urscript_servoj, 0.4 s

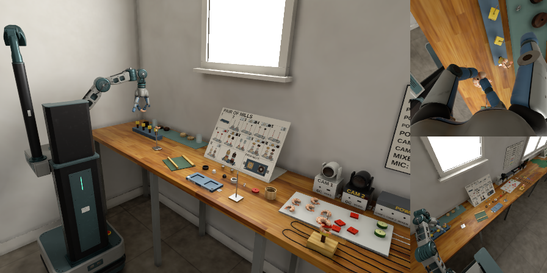R joints 61 41 34 51 2 99 47, 49 -578 1101, 2 5 -100, -88 -48 -4, 13, tips 0 -16 157, 111 0 149, 0 17 157, -110 0 149. Torso joints 588. Base. Camera -1680 416 1558, 68 -66 -33, -69 -72 2
servoj([1.0571, 0.7219, 0.5851, 0.8857, 0.0368, 1.7223, 0.8253])
rq_move(234)
set_thumb([0.000, -0.016, 0.157])
set_index([0.111, 0.000, 0.149])
set_middle([0.000, 0.017, 0.157])
set_ring([-0.110, 0.000, 0.149])
set_torso([0.588])
set_base([0.000, 0.000, 0.0000])

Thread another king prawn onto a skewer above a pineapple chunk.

servoj([1.0580, 0.7215, 0.5856, 0.8847, 0.0405, 1.7231, 0.8211])
rq_move(255)
set_thumb([0.000, -0.013, 0.156])
set_index([0.111, 0.000, 0.148])
set_middle([0.000, 0.012, 0.155])
set_ring([-0.111, 0.000, 0.149])
set_base([0.014, 0.000, -0.0011])
